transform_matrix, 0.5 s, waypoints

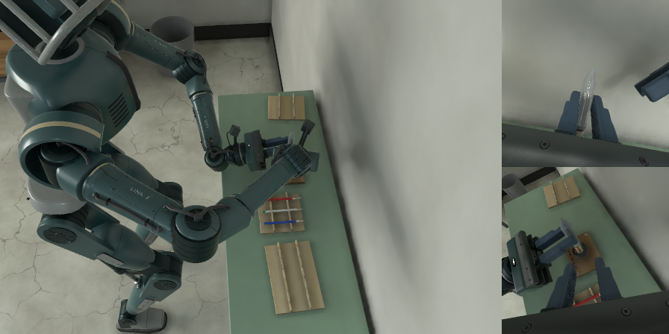R 549 -67 159, 15 64 -75, 97 -24 -2, 28. L 541 14 122, 97 0 24, 1 -100 -1, 17. Base. Camera 374 -865 1154, 4 61 -79, 100 -8 0
right matrix: 0.193 0.969 0.151 0.549 0.725 -0.245 0.644 -0.067 0.661 -0.015 -0.750 0.159; gripper: 0.028
left matrix: -0.237 0.007 0.971 0.541 -0.011 -1.000 0.004 0.014 0.971 -0.009 0.237 0.122; gripper: 0.017
base: 0.000 0.000 0.000

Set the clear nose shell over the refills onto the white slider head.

left matrix: -0.237 0.007 0.971 0.541 -0.011 -1.000 0.004 0.014 0.971 -0.009 0.237 0.111; gripper: 0.012
